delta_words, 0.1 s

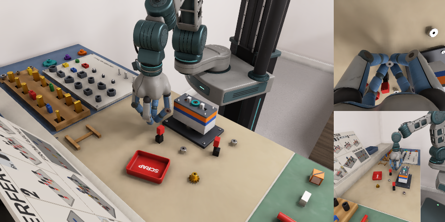R -32 492 629, 0 100 1, 98 0 -22, 13, tips 0 -15 157, 16 0 157, 0 17 157, -16 0 157. Base. Camera 537, 2 60 80, 100 -3 0

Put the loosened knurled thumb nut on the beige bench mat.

R right 1 down 22 cw 5 close 13t500505498i492500496m500491496r507500497 B500500500
